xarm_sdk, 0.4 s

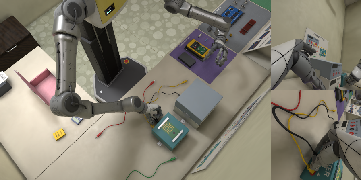R 575 -283 31, 56 -28 -78, 14 96 -24, 3, tips 17 37 122, 19 65 124, 7 47 80, -11 44 71. L 652 156 166, -10 -95 -30, -68 29 -67, 104, tips 9 10 133, 25 -112 135, 6 -113 135, -11 -113 131. Camera 758 -590 1234, -30 30 -91, 81 59 -7
right.set_servo_cartesian([575.0, -282.6, 30.8, -162.7, 35.0, -178.4])
right.set_gripper_position(24)
right.move_thumb(17.4, 36.8, 122.2)
right.move_index(18.9, 64.7, 124.0)
right.move_middle(6.9, 47.3, 80.0)
right.move_ring(-10.9, 43.7, 70.9)
left.set_servo_cartesian([651.7, 155.7, 166.5, -114.4, -42.5, -169.0])
left.set_gripper_position(850)
left.move_thumb(8.8, 9.9, 133.1)
left.move_index(24.9, -112.4, 134.9)
left.move_middle(6.5, -112.6, 135.3)
left.move_ring(-11.4, -113.2, 131.3)

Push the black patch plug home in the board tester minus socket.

right.set_servo_cartesian([574.7, -282.7, 30.9, -162.8, 35.0, -178.5])
right.set_gripper_position(0)
right.move_thumb(18.6, 53.2, 115.6)
right.move_index(21.9, 47.9, 114.7)
right.move_middle(6.9, 47.3, 76.1)
right.move_ring(-10.9, 43.7, 67.9)
left.set_servo_cartesian([651.5, 155.7, 166.5, -114.4, -42.5, -169.0])
left.move_middle(6.5, -112.5, 135.3)
